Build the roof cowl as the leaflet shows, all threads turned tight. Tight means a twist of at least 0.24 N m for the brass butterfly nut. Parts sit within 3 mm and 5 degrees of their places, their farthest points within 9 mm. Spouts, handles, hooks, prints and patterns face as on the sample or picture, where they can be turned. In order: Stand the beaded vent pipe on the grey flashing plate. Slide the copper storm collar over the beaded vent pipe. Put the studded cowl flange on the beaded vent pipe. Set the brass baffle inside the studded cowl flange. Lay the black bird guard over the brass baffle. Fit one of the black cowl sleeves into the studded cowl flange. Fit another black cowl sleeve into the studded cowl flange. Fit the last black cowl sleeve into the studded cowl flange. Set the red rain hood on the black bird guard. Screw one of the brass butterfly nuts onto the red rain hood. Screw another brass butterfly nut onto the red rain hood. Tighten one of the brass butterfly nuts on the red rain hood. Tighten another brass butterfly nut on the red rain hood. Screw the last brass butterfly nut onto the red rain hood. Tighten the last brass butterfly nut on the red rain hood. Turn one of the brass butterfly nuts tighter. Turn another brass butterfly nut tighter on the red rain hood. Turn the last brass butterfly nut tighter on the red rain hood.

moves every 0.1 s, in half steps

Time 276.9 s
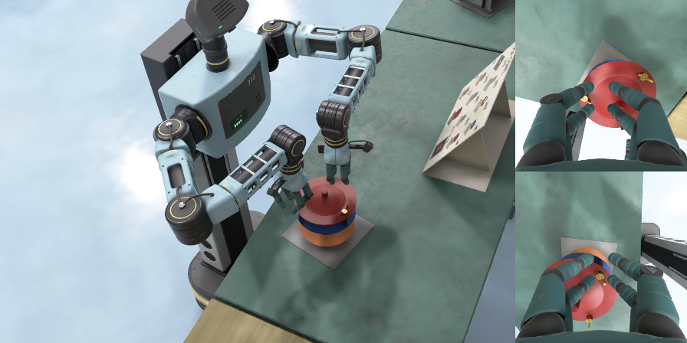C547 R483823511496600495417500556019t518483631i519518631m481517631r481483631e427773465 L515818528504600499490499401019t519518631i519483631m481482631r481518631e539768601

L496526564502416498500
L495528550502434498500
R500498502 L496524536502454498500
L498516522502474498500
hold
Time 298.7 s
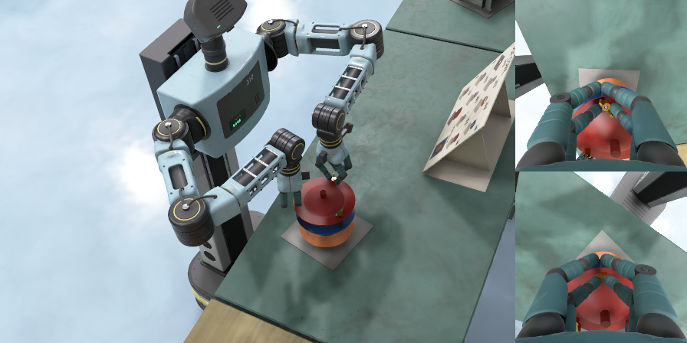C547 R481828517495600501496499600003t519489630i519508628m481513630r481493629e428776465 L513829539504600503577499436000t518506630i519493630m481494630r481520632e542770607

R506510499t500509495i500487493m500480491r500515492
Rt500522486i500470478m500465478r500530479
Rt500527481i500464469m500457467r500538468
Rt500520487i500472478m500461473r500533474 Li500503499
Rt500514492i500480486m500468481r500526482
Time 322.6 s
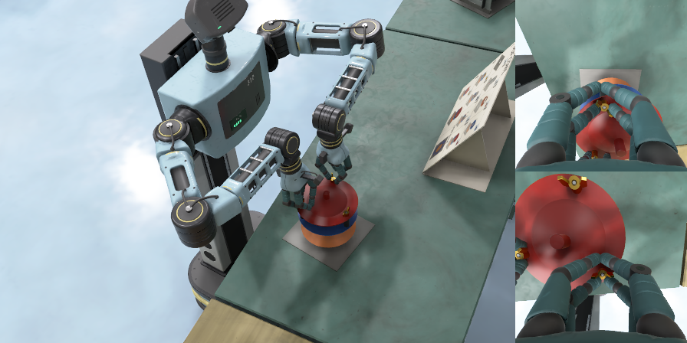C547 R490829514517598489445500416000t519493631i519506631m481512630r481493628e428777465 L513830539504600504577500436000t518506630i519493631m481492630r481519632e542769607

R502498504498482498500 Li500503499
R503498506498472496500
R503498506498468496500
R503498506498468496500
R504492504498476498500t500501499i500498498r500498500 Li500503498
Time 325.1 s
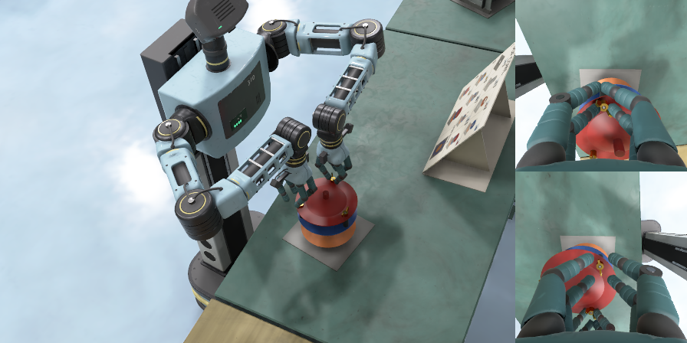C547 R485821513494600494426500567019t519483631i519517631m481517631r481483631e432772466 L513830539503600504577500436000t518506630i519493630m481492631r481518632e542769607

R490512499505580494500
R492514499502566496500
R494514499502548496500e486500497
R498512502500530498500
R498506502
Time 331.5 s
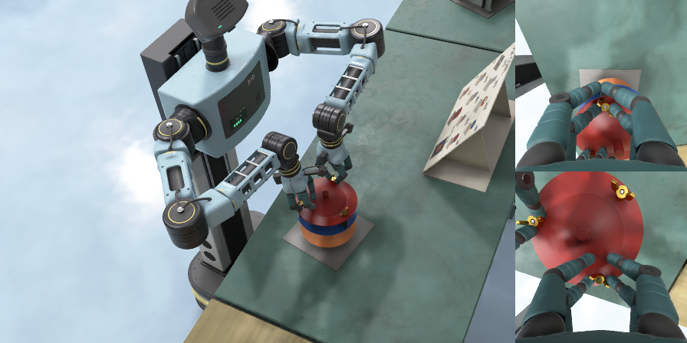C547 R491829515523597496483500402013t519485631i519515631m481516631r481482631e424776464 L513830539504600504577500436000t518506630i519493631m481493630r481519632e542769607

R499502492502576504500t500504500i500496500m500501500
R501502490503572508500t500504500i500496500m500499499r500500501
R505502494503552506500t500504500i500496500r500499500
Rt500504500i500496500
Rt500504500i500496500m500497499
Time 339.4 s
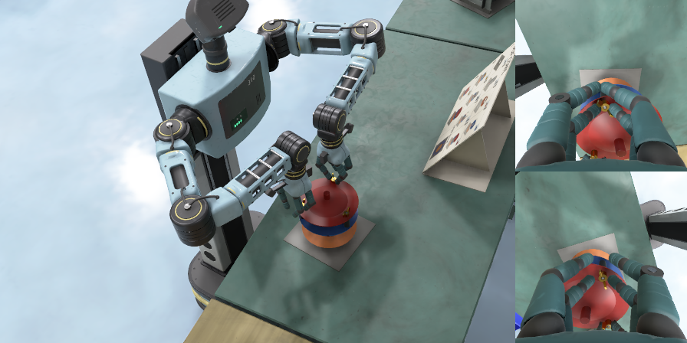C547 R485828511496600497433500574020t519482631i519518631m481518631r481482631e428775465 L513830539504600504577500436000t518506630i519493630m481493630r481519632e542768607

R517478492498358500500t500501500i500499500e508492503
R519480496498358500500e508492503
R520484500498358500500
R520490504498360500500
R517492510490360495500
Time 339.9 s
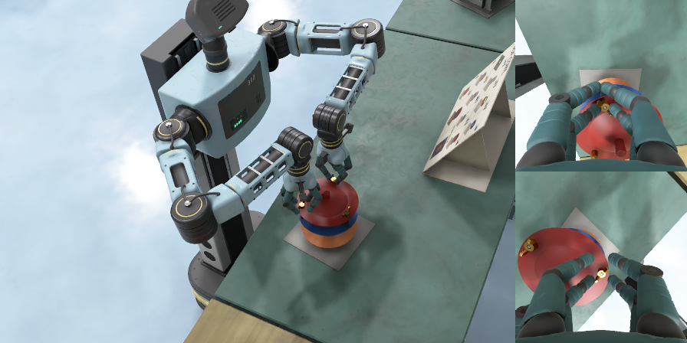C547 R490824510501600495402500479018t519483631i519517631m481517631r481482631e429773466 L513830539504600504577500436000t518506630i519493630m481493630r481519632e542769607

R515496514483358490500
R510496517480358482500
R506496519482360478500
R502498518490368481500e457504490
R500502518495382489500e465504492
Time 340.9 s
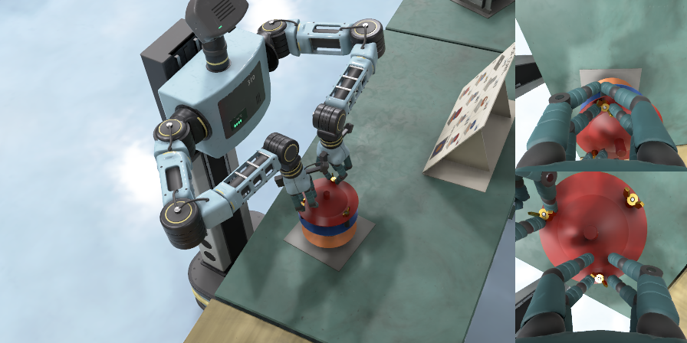C547 R493828515523597501507500400018t519483631i519517631m481517631r481482631e422776464 L513830539504600504577500436000t518506630i519493630m481493630r481519632e542769607

R498510496500550500500t500504500i500496500m500495500
R499504494500568500500
R499502492500576500500t500505500i500496500m500495500
R499502492502578504500t500505500i500496500m500500499
R501502492505576511500t500505500i500496500m500499499r500500501
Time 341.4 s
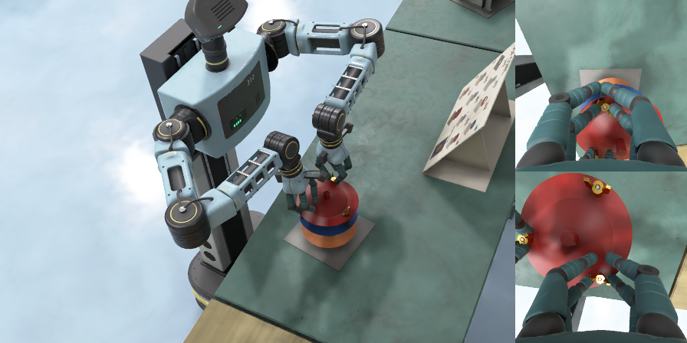C547 R492829513520598492463500407008t519489631i519513631m481519633r481481631e426777465 L513830539504600504577500436000t518506630i519493630m481493630r481520632e542769607

R503502494505556511500t500505500i500496500r500500501
R504502496503534506500t500505500i500496500r500499500
R504500498500516502500t500504500i500496500m500496498
Ri500496500m500498499
R502500500i500496500
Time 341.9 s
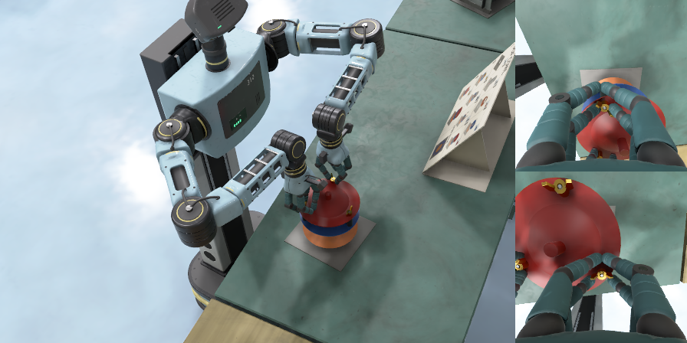C547 R492829512513599490441500420000t519494631i519508631m481517631r481483630e429777465 L513830539504600504577500436000t518506630i519493630m481492630r481519632e542769607

Rt500508496i500489495m500487496r500510497
Rt500504498i500495497m500494498r500504499
Ri500496498r500503500
Rm500498500
R502498500500498500500
R502498500498492498500
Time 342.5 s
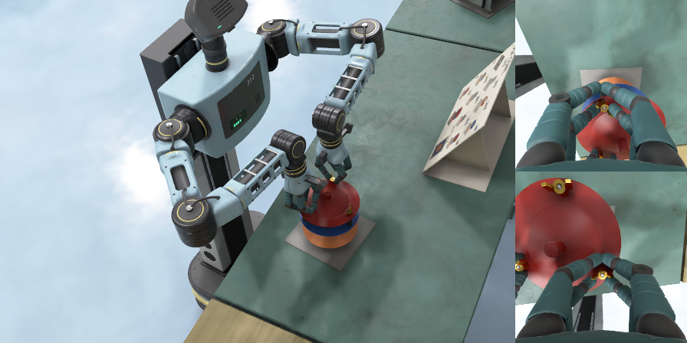C547 R492829512513599490441500420000t519495631i519508631m481513630r481485630e429777465 L513830539503600504577500436000t518506630i519493630m481492630r481519632e542769607

R504498502496482496500m500498499
R504498504497472494500e492494497
R504498504497468494500i500496498
R504498504497470494500
R504492504496476496500t500501499i500497498
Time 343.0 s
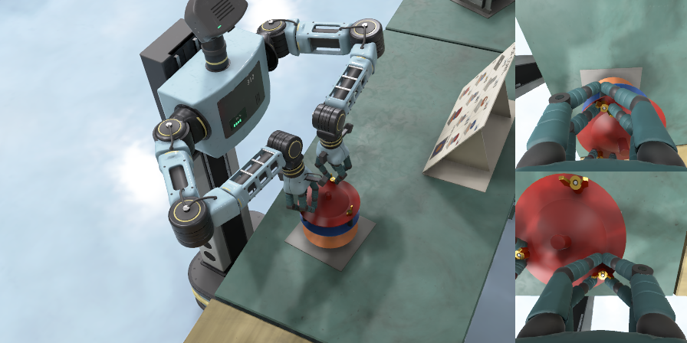C547 R492829512518598491455500411000t519495631i519508631m481513630r481487630e427776465 L513830539504600504577500436000t518506630i519493630m481492631r481519632e542769607

R502480504t500495500i500502499m500501500r500499500
R504462502498492498500t500489500i500508500m500503501r500496501
R508442501500492500500t500488501i500510501m500504501
R518434498500488502500i500508501m500504501
R532440497502478504500t500496500
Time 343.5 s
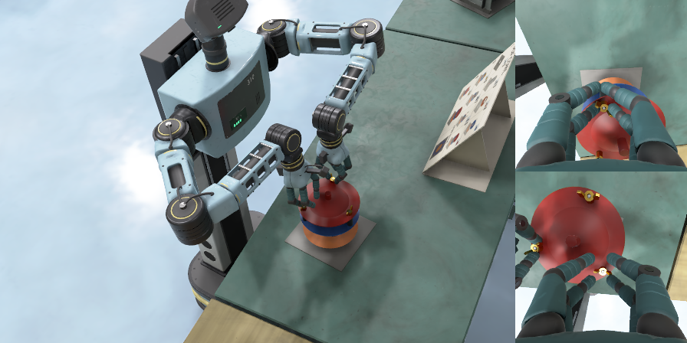C547 R493821512520598492463500407017t519483631i519516631m481516631r481484631e427773465 L513830540503600504577500436000t518506630i519493630m481491631r481518632e542769607

R547458495501470506500t500499500i500501500 Lt500499499
R561478492503462508500
R569496489501456510500
R574504487501452510500
R576510488501452510500
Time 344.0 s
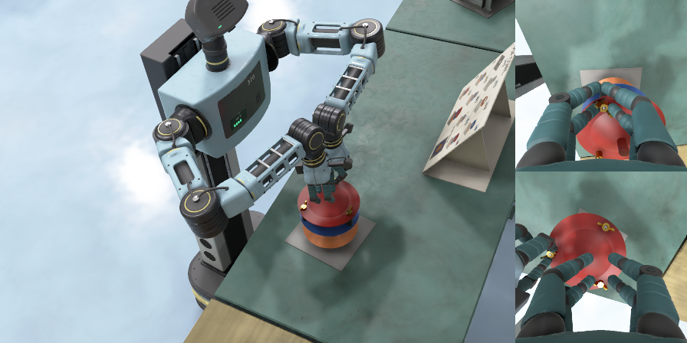C547 R506816510514599498490500400019t519482631i519517631m481518631r481483631e436772468 L513830539504600504577500436000t518507630i519493630m481491631r481518632e542769607

R575514490499452510500
R571520489499454510500 Lt500498500
R565526491497456508500
R553530493497464506500
R539530496498474504500 Lt500498499
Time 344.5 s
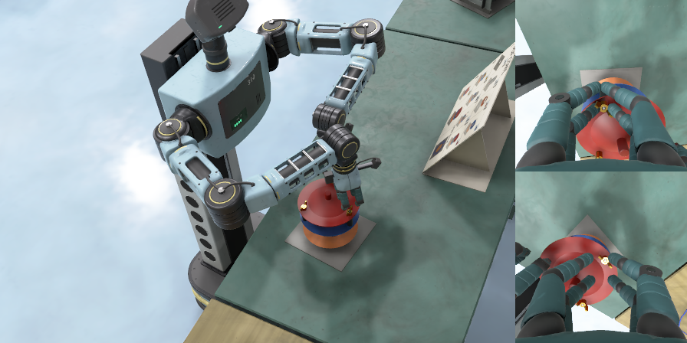C547 R521821508506600502523500403019t519482631i519517631m481518631r481483631e449773475 L513830539503600504577500436000t518506631i519493630m481491631r481518632e542769607

R524522496498484502500
R512512499
hold
hold
hold
R498498502500498500500
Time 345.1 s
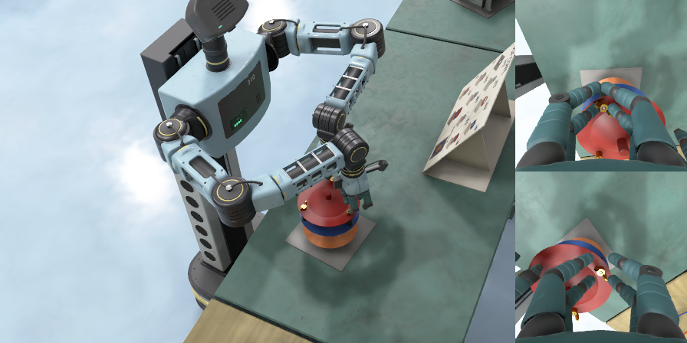C547 R524824507505600501530500405019t519482631i519517631m481518631r481483631e451775476 L513830540503600504577500436000t518506630i519493630m481491631r481518632e542769607

R498498502500494500500
R498498504500490500500
R497500506500486500500
R497502506500488500500
R497502506500490500500
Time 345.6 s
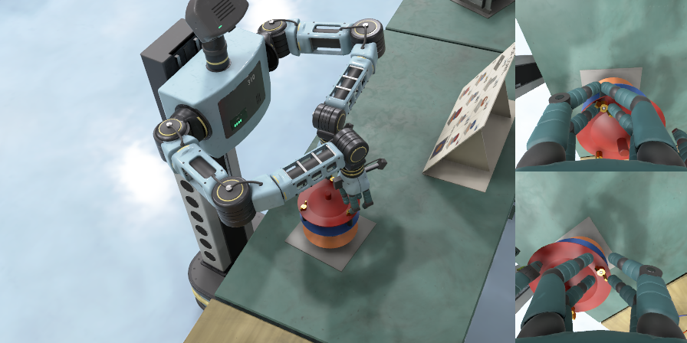C547 R524824508505600502536500407019t519482631i519517631m481518631r481483631e451775476 L513830540503600504577500436000t518506630i519493630m481491631r481518632e542769607

R498504504500494500500
R498506502
R500510502
R500514502
R500520502
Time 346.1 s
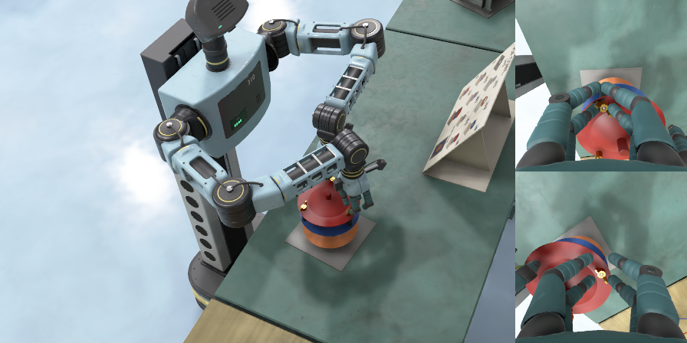C547 R524826508505600502539500408019t519482631i519517631m481518631r481483631e451775476 L513830540503600504577500436000t518506630i519493630m481491631r481518632e542769607

R498522502
R498520502
R498514502
hold
Rt500506500i500495500m500495500r500504501
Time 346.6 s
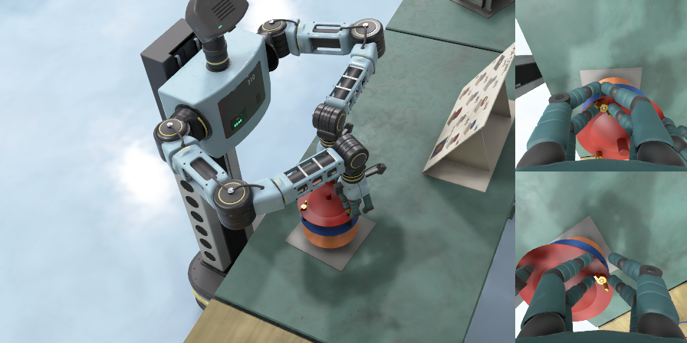C547 R524830508505600502539500408019t519482631i519517631m481518631r481483631e451777476 L513830540503600504577500436000t518506630i519493630m481491631r481518632e542769607

hold
Rt500506500i500495500m500494500r500505500
Rt500506500i500495500m500499500r500506500
Rt500506500i500495500r500501500
Rt500506500i500495500r500501499
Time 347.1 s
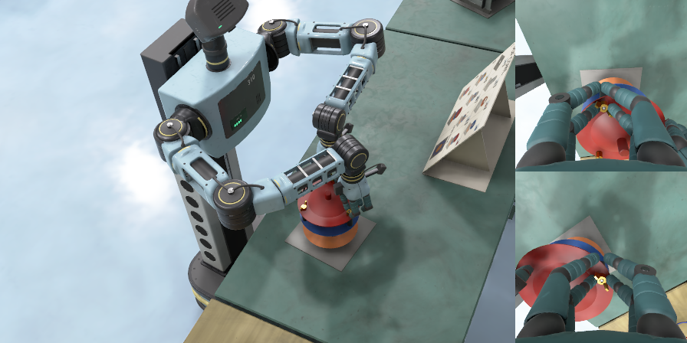C547 R524830508505600502539500408003t519492631i519510631m481515632r481487632e451777476 L513830540503600504577500436000t518506630i519493630m481491631r481518632e542769607

R498500500500506500500i500495500
R501500494500540500500t500501499i500498499m500496499r500504499
R501500490500576500500t500508496i500487494m500484494r500516494
R499500488500592500500t500512493i500482490m500479490r500522490
R499500488498588500500t500514492i500479488m500476488r500524488
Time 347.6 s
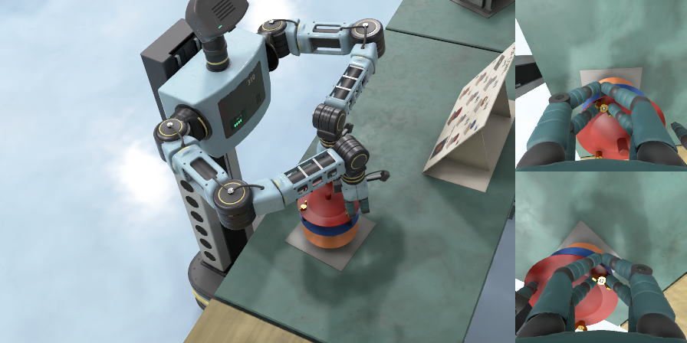C547 R524830507505600501506500400000t519495631i519506631m481513631r481488631e451777476 L513830540503600504577500436000t518506630i519493630m481491631r481518632e542769607

R497498488498582498500t500507497i500489495m500486494r500515494e498494498
R495498489498578498500t500501500i500498499m500495498r500506498e498494498
R495498489500578498500t500500499i500499499e498494498
R493500491500578500500m500494498
R491500491500578500500t500501499
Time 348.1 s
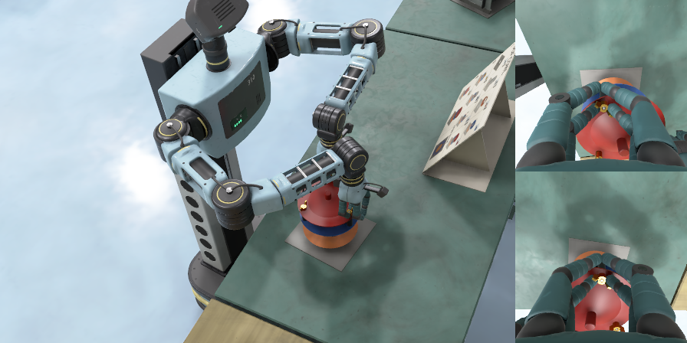C547 R524830504505600497449500414000t519494630i519508631m481514631r481488632e451776476 L513830539503600504577500436000t518506630i519493630m481491631r481518632e542769607

R491500491500578500500
R489500493500578500500
R488500495500578500500
R488500497500576500500
R488500499500570500500
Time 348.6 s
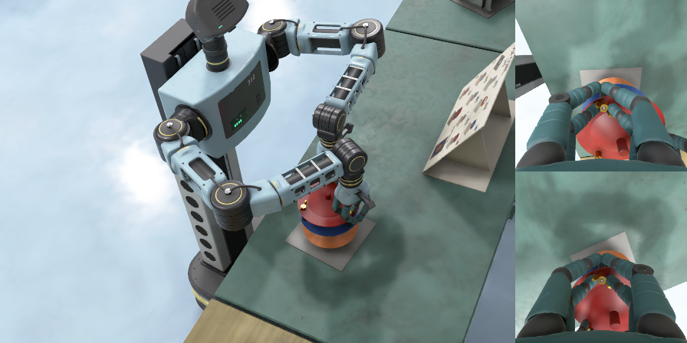C547 R522830502503600496411500454000t519494630i519508630m481515632r481487632e450776475 L513830539503600504577500436000t518506630i519493630m481491631r481518632e542769607

R492500499500550500500i500497499
hold
hold
R498500504498504500500
Rt500502500
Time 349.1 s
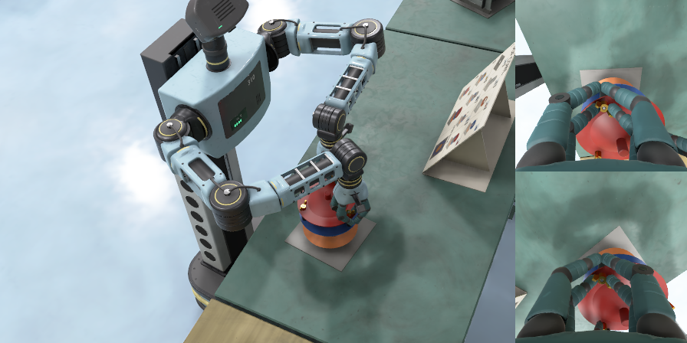C547 R521830502501600495403500474000t519494630i519507630m481515632r481487632e449776475 L513830539503600504577500436000t518506630i519493630m481491631r481518632e542769607

Rt500502499
hold
R500500504500498500500
R502500504500490500500t500502499
R502500504500480500500
R504500504500470500500
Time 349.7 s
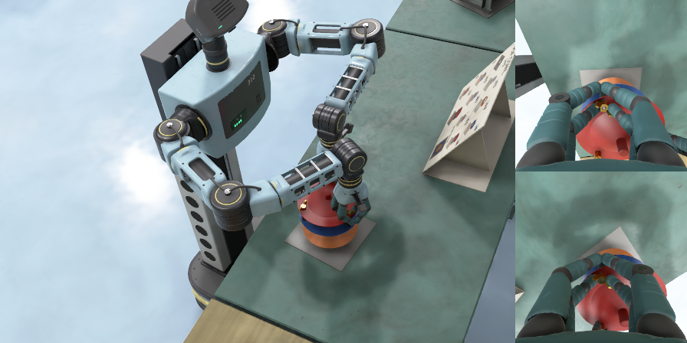C547 R521830502502600495405500469000t519494630i519508630m481515632r481488632e450776475 L513830539503600504577500436000t518506630i519493630m481491631r481518632e542769607

R505498507500468500500 L496500504500498500500
R505498507500472500500t500503500i500496499 L494500503500496500500
R503498506500480500500 L494500503500494500500
R503498506500482500500 L494500503500494500500
R503498506500484498500t500503499 L492500503500494500500
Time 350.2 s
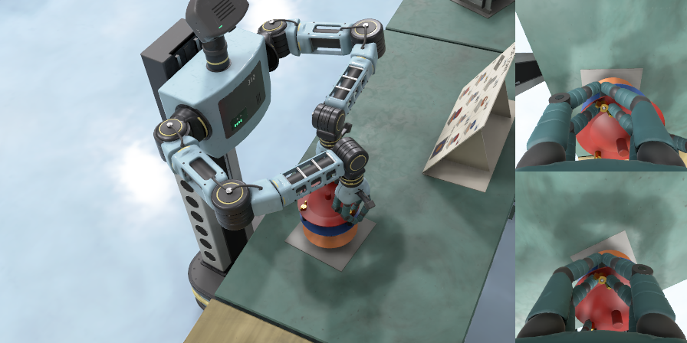C547 R523830503502600496413500451000t519495631i519508631m481515632r481488631e450776476 L512830540503600504579500439000t518506630i519493630m481491631r481518632e542769607

R503498506500484498500t500502499i500497498 L492500503500492500500
R503498506500486500500 L492500503
R503500506500486500500 L492500503500494500500
L494500503500496500500
R500498504498494500500
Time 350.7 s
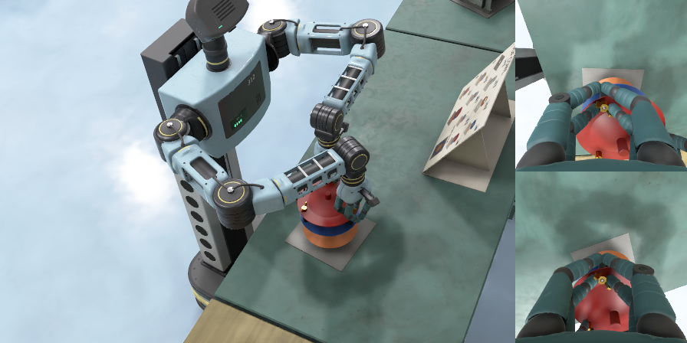C547 R524830504503600496418500442000t519495631i519508630m481515632r481488631e451776476 L511830540503600504582500443000t518506630i519493630m481491631r481518632e542769607

hold
hold
L498500502500500500500
R500500502500498500500 L496500502500498500500
R500500504
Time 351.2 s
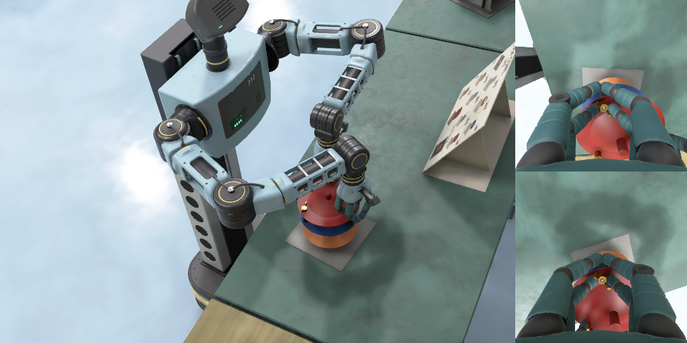C547 R524830504503600495419499441000t519495631i519508630m481515632r481488631e451776476 L511830540503600504583500444000t518506630i519493630m481491631r481518632e542769607

R502500504500496500500 L494500503500496500500
R502498504500496500500 L494500503500496500500
R502498504500494500500 L494500503500496500500
L494500503500496500500
R500498504500496498500
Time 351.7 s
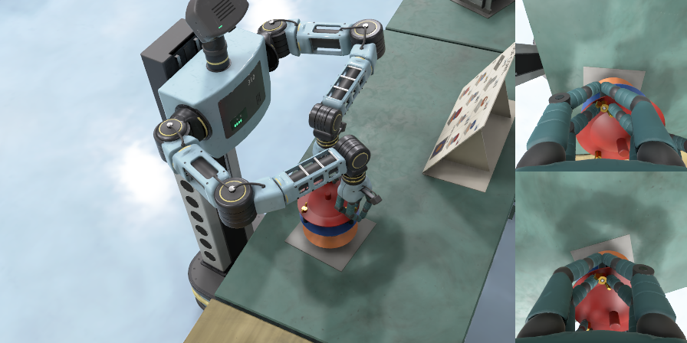C547 R524830504503600495421499438000t519495631i519508630m481515632r481488631e452776477 L510830540503600504584500446000t518506630i519493630m481492631r481518632e542769607

L496500502500498500500
hold
L498500502
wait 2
Rt500500499i500498499m500493498r500505498 Lt500499500i500502500m500503499r500492498
Rt500495500i500502500m500497499r500501499 Lt500504500i500497500m500498499r500495498
Rt500490500i500508500m500501499r500496499 Lt500510501i500491501m500493500r500498499
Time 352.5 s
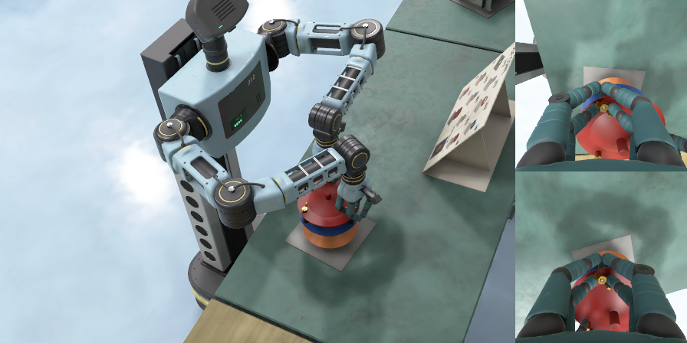C547 R524830504504600496422500438001t519492631i519509630m481515632r481487631e452776477 L510830540503600504585500447000t518508630i519492630m481490630r481518632e542769606

Rt500489501i500509501m500502500r500495500 Lt500511500i500490500m500492500r500499499
Rm500502500r500495500 Lm500493501
Rm500501499r500497500 Lt500503500i500496500
Rt500499500 Lr500498499
Ri500501500 Lr500497499
R498494502 L498494502
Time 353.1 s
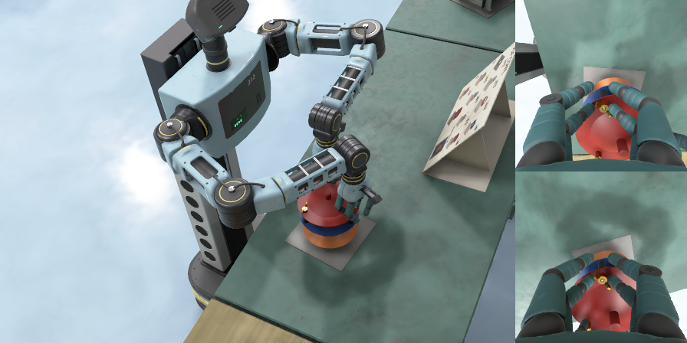C547 R524830504504600496422500438018t519483631i519517631m481517631r481483631e452776477 L510830540503600504585500447019t518518631i519483631m481483631r481519631e542769606

R498482502 L498488502
R494462501 L498474502r500496499
R488440499 L498456502
R472428495498500498500t500488500i500512500m500512501r500488500 L504444504502500498500t500512500i500487500m500487500r500510500
R449428487494500497500t500480500i500520500m500520501r500480500 L513440509504500496500t500519500i500480500m500480500r500520500
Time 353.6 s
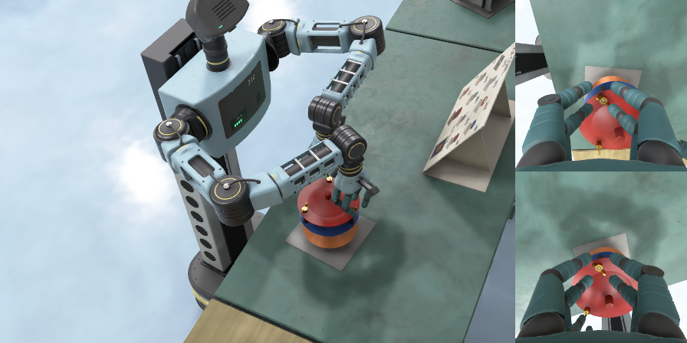C547 R522820504504600495422500438030t519476632i519523631m481522631r481477631e450773476 L511822541503600505585500447030t518524631i519477631m481477631r481522631e541766607

R422444480492500495500m500518500 L528448517507500495500t500517500
R396464471489500493500 L546458523511500493500r500512500
R379480466487500491500 L559470530513500491500
R367490462487500491500 L567478535517500492500
R367494462487500491500 L569482537517500490500
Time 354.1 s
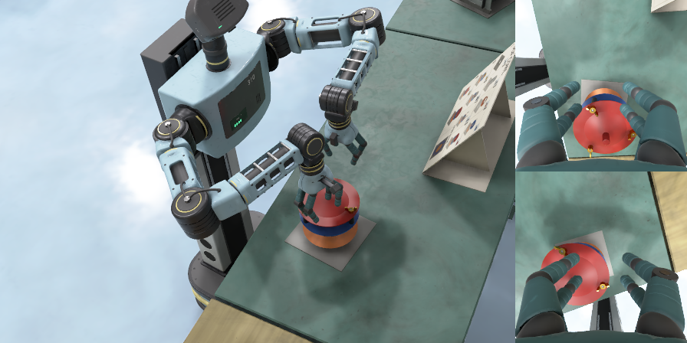C547 R499813497512598487422501438058t519463631i519537631m481537631r481463631e431770466 L522815546508599513585500447057t518537631i519463631m481463631r481537631e542762611

R371496465487500493500 L567486535517500490500
R388496471488500495500 L559488530513500489500e498480516
R410498477490500497500e402500498 L546490525511500493500e497474514
R439498486 L530494517507500495500e495478508
R466498495498500500500 L515496510
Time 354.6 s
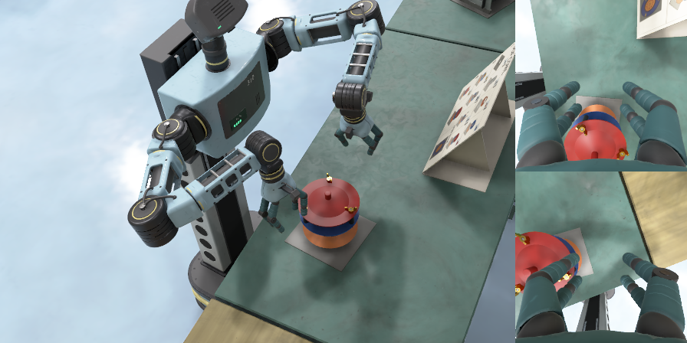C547 R479812491517597480422500437058t519463631i519537631m481537631r481463631e406771463 L532813552513597521585500447057t518537631i519463631m481463631r481537631e542758615

R486500499
hold
hold
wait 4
L500500504
hold
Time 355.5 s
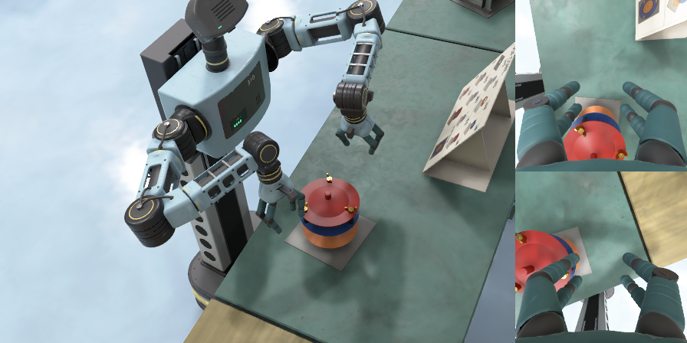C547 R478813491516597480422500437058t519463631i519537631m481537631r481463631e404771463 L533812552514597522585500447057t518537631i519463631m481463631r481537631e542757615

hold
hold
hold
hold
hold
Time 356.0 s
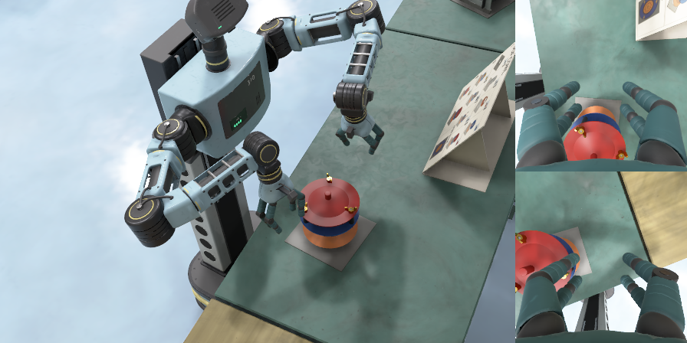C547 R478813491516597480422500437058t519463631i519537631m481537631r481463631e404771463 L533813552514597522585500447057t518537631i519463631m481463631r481537631e542757615

hold
hold
hold
hold
hold
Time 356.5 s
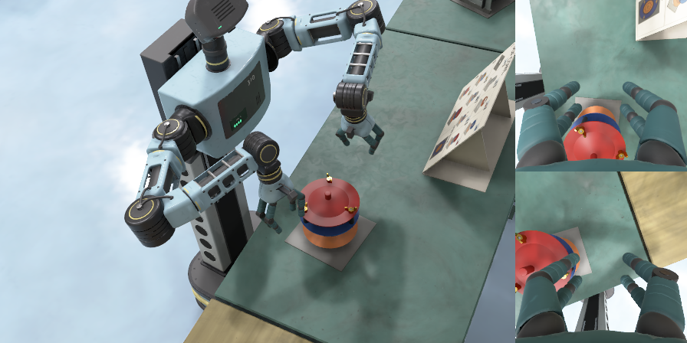C547 R478813491516597480422500437058t519463631i519537631m481537631r481463631e404771463 L533813552514597522585500447057t518537631i519463631m481463631r481537631e542757615

done
